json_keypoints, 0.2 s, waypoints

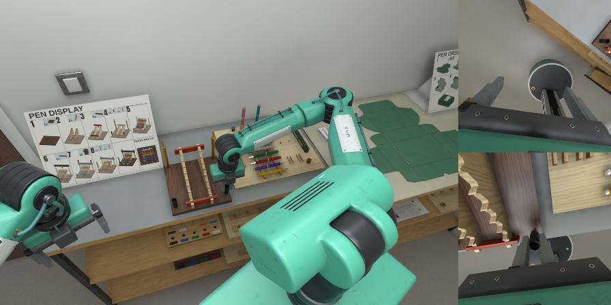R 477 -175 75, 0 0 -100, -37 -93 0, 18. L 426 283 331, 0 0 -100, 0 -100 0, 110. Camera 45 200 915, 50 -44 -75, -63 -78 4
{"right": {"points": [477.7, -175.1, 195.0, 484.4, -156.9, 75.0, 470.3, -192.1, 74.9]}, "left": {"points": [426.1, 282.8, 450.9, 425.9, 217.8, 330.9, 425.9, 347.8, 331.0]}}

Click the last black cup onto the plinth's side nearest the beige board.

{"right": {"points": [477.1, -176.2, 192.3, 481.7, -166.6, 72.3, 474.1, -185.5, 72.3]}, "left": {"points": [426.1, 282.3, 451.0, 425.8, 217.4, 331.0, 426.0, 347.4, 331.1]}}
